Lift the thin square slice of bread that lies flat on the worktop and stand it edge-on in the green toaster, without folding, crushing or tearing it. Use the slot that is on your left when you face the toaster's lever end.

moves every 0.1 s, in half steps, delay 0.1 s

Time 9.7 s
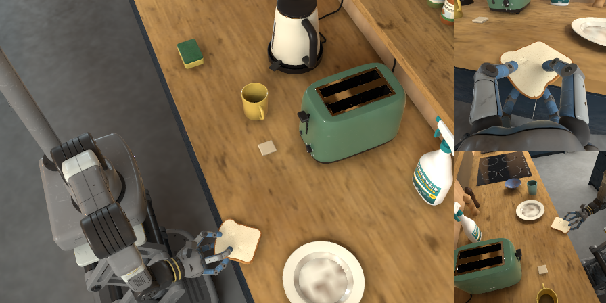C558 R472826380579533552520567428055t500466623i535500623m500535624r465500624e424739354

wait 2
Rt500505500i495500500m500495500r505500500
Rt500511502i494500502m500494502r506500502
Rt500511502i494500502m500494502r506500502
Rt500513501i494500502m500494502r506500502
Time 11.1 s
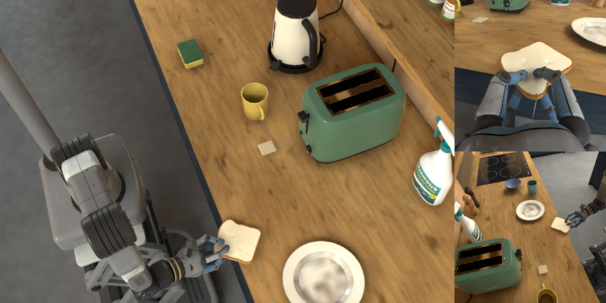C558 R472826380579533552520567428015t500486623i515500624m500515624r484500624e425739354

R503480503491498506500
R505460505482494511500
R510438508472492518500
R514424513462490522500
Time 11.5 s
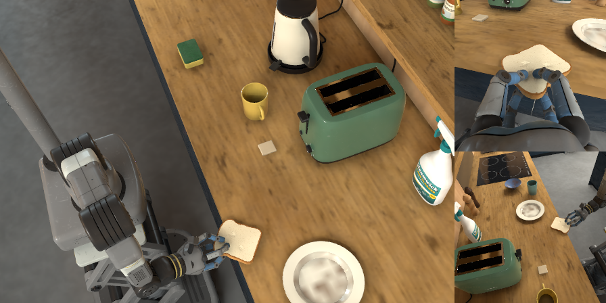C558 R473823381577539551518563425015t500486623i515500624m500515624r485500624e425732358

R516416523460484521500
R517416535459480517500
R521420548461474510500
R521426555464472503500
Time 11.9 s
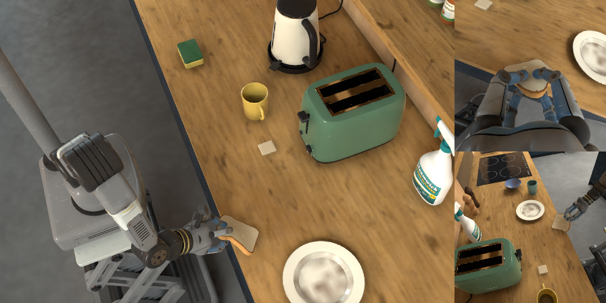C558 R476807385564563544519542411015t500486623i514500624m500514624r485500624e421707379

R514454536478482502500
R503480512
R499496498
hold
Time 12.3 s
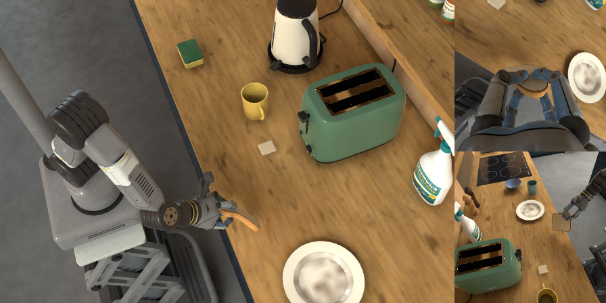C558 R479797393557572540531526408015t500486623i514500624m500514624r485500624e415699393

hold
hold
hold
hold
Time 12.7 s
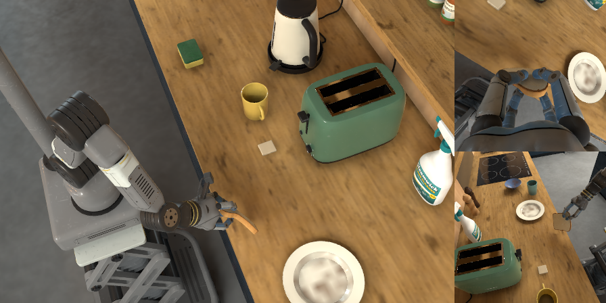C558 R479797392557572540531527409014t500486623i514500624m500514624r485500624e416699393

hold
R509466527485486500500
R519436557469472500500
R523422571461466502500
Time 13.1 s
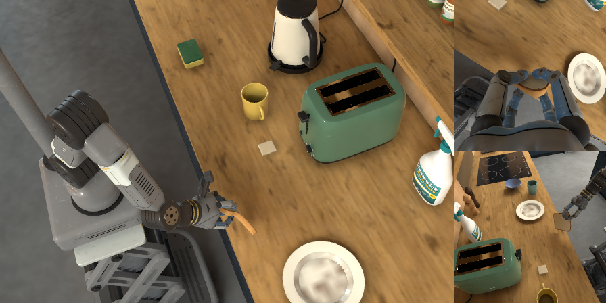C558 R480794394555573539534523409014t500486623i514500624m500514624r485500624e414697396

R522422569463466501500
R524422566463466501500
R526424566465468501500
R529428571469470500500
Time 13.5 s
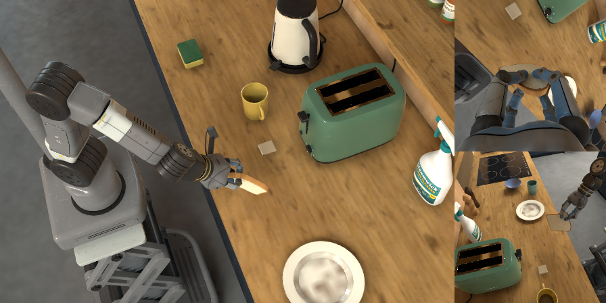C558 R485778409546584530556498417014t500486623i514500624m500514624r485500624e403693408

R534432574474472496500
R539436577482474494500
R541440578486476493500
R542442580487476491500
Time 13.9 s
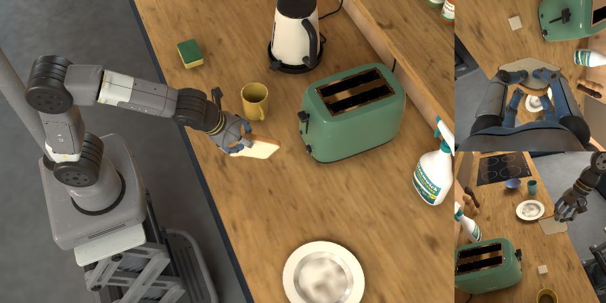C558 R492764425542588521572481433014t500486623i514500624m500514624r485500624e402693411

R544442581489476490500
R544442581489476490500
R548444580489478490500
R557452574494482485500
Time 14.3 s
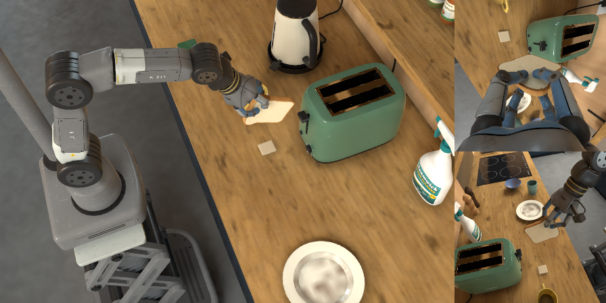C558 R502752443544587520581471449014t500486623i514500624m500514624r486500624e410694415

R567462565499486482500
R578474554504492476500
R590486544509498471500
R598492541512502468500
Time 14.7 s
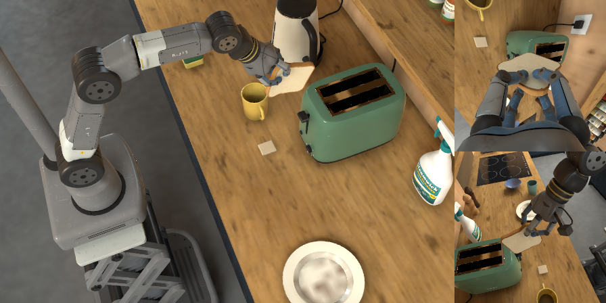C558 R516744458552582523582460459014t500487623i514500624m500514624r486500624e421699421

R597494537514502467500
R585494531513502472500
R571494525512502476500
R552496517509502481500
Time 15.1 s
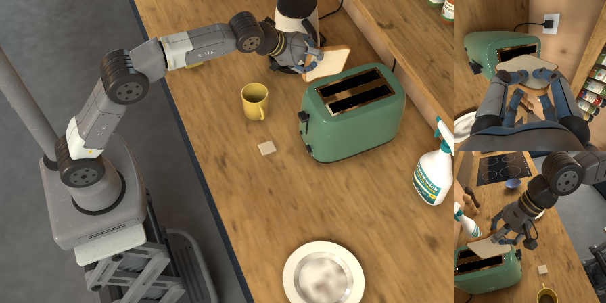C558 R537743468568567529571447454014t500487623i514500624m500514624r486500624e433708426

R536496509507502486500
R516494504
R504496499
hold
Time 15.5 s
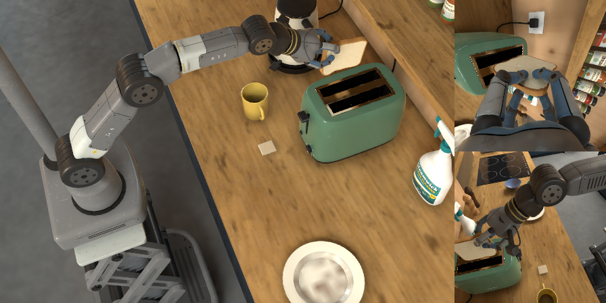C558 R545743471574559531566443450014t500487623i514500624m500514624r486500624e438712428

hold
hold
hold
hold
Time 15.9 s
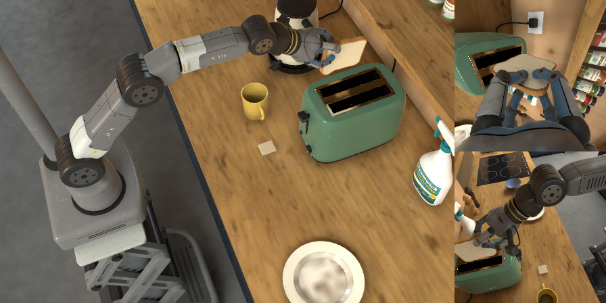C558 R545743471575559531566443450014t500487623i514500624m500514624r486500624e438713428

R497496495
hold
hold
hold
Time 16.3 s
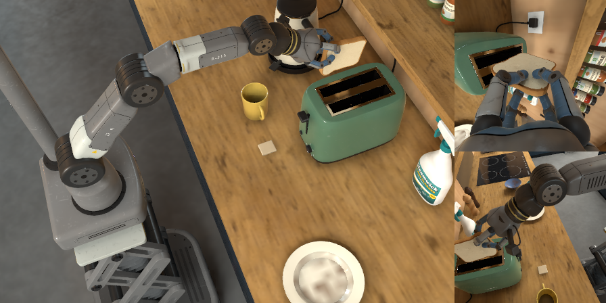C558 R545743471575559531566443450014t500487623i514500624m500514624r486500624e438712428

R499498498
hold
hold
hold
